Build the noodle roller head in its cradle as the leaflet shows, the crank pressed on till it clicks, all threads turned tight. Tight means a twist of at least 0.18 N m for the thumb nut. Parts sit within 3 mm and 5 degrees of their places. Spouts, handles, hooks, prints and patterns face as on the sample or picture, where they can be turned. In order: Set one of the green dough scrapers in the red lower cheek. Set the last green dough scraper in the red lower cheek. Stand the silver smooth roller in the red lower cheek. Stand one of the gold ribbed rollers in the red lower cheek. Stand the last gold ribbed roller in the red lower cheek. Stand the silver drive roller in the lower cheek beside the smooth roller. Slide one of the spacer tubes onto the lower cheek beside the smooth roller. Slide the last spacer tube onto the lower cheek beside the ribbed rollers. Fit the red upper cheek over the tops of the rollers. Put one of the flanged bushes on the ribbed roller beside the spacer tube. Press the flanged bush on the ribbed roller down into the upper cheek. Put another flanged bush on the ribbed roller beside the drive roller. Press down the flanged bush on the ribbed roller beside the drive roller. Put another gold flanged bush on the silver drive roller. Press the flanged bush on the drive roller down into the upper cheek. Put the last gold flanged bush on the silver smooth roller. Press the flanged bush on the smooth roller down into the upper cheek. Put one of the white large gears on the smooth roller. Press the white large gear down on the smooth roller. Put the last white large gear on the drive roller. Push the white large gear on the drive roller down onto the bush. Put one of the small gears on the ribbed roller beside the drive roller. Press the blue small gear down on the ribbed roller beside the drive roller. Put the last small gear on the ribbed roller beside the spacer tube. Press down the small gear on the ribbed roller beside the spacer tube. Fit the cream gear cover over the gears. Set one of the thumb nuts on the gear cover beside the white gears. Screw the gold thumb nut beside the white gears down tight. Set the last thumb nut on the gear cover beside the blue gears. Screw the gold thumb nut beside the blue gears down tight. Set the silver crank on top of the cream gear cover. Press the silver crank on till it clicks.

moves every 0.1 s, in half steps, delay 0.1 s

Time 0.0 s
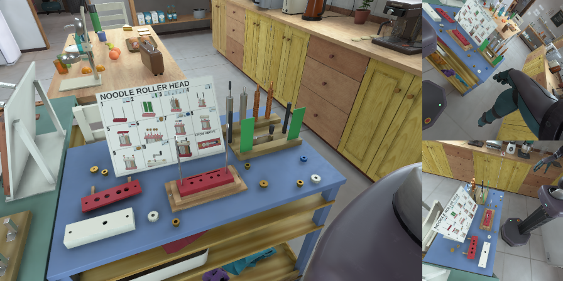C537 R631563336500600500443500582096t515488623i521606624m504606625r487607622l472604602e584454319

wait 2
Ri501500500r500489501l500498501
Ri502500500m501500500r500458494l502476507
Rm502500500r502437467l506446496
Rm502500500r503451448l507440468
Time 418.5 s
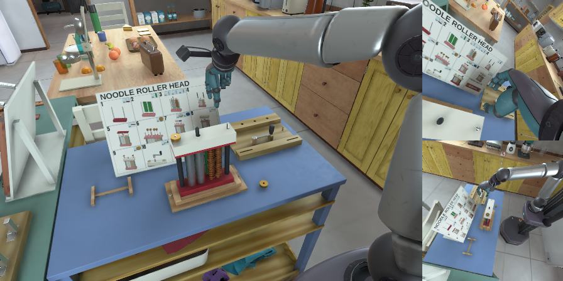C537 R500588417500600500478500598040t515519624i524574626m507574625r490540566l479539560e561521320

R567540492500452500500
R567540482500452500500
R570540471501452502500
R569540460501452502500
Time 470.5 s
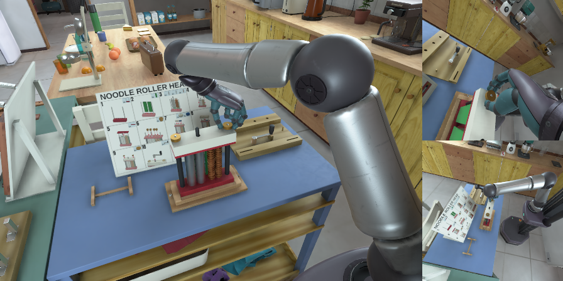C537 R508599400501600499598499517025t516526624i525564626m506566625r490542556l478542551e538531327

R501498497500362500500l500499503
R501498497500360500500t499499500r500499506l501499505
R502498499500360500500t500502500
R502498496501364502500r500500504l500500503
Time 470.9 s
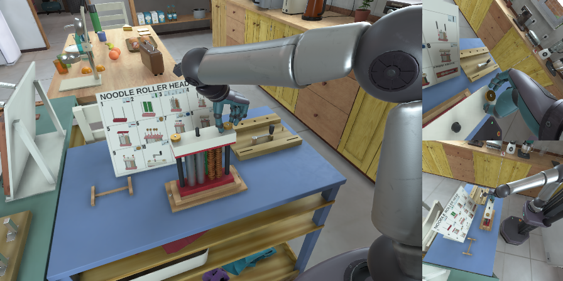C537 R508599400501600499561501580040t515519624i524573626m507573625r490540561l478540555e553522317

R499498496501372502500i500497499r500500502l500500502
R499498496501386502500r500500502
R501498497501398502500i500495499e552494488
R498498497501404504500t500501500i500497500m500499500l501499501
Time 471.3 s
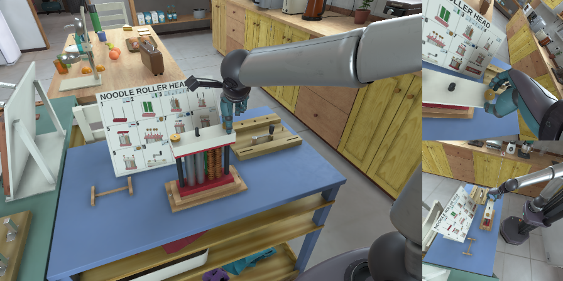C537 R509599400502600499491502600039t515521624i524576626m506573625r490540565l478540559e567518309

R493498497501408504500t500506499i500496499m501498499r500500499l501500500e540500517
R490498495499408503500t499500500i500496500m501502500r500501500l501500501
R490498495499412503500t500499501i501494500m502504501e532504541
R499498498499436503500t500497501m501502501r500500501e525504534
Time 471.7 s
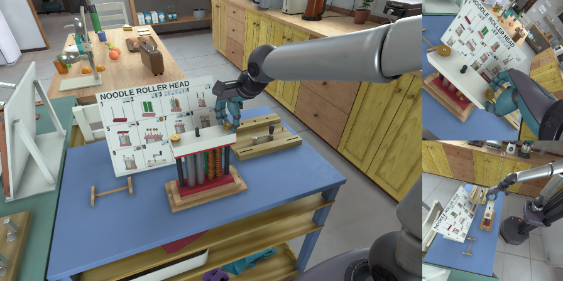C537 R508599400502600499442502582035t515524624i523577626m506570625r490540565l479539559e573518311

Rt500499500i501492499
R501500494499484503500i501492499
Ri500493499
Ri500493499
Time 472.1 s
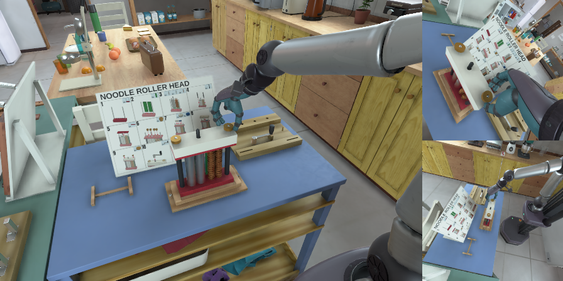C537 R508599401501600500422501563038t515521625i524574626m507573625r490540566l479539560e576518315

hold
hold
R500500500
R499500503t501502500
R501500504
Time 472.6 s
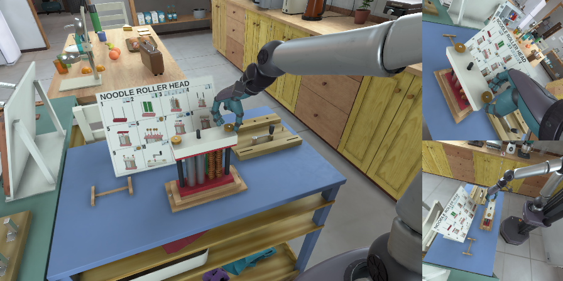C537 R508599400501600501422500562038t515520625i524573626m507573625r490540566l479539560e576518315

R501500504
R502498506
R502498506t500503500
Rt500503499i500494498
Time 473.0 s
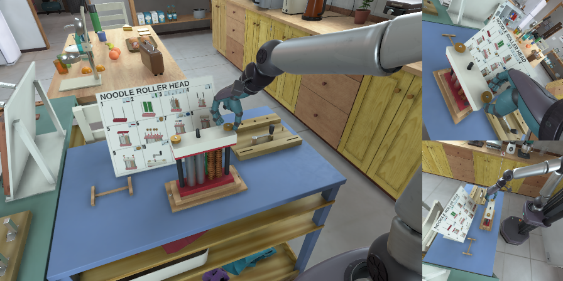C537 R508599402501600500421500562038t515520625i524573626m507573625r490540566l479539560e576519317

hold
Ri499494498
Rt500499500i500501501
Ri500505502
